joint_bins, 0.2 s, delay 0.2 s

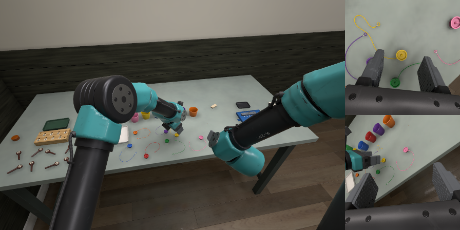R joints -9 17 145 31 -43 172, 477 -257 203, 83 -3 -55, -28 -88 -38, 94. L joints -26 59 89 -15 19 163, 699 -99 70, 25 -36 -90, -81 -58 0, 59. Camera 54 -9 729, 75 -8 -66, -11 -99 0

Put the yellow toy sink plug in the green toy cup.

128 128 128 128 128 128 255 128 134 124 129 126 125 122
